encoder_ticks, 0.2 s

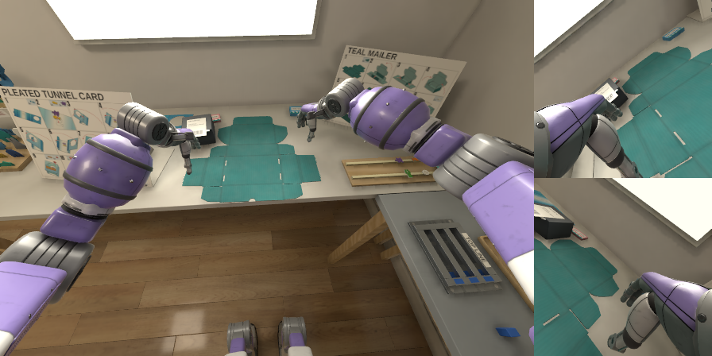R joints 87 37 -69 74 53 -51 25, 666 -180 905, 6 2 -100, 97 24 7, 61, tips 15 9 124, 21 85 126, 4 85 125, -12 85 122. L joints 58 33 -29 98 30 -82 28, 569 212 896, -6 0 -100, -100 2 6, 96, tips 15 12 123, 21 -106 124, 4 -106 125, -12 -107 122. Torso joints 453. Base. Camera 151 -5 1329, 59 -4 -80, -7 -100 0
3041,2469,1265,2890,2648,1472,2336,61,15,9,124,21,85,126,4,85,125,-12,85,122,2704,2426,1718,3165,2386,1115,2366,96,15,12,123,21,-106,124,4,-106,125,-12,-107,122,453,0,0,2048

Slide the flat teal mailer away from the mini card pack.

3019,2424,1255,2790,2649,1540,2296,43,15,17,124,21,78,126,4,78,125,-12,77,122,2718,2402,1707,3055,2380,1191,2323,96,15,12,123,21,-106,124,4,-106,125,-12,-107,122,452,0,0,2048
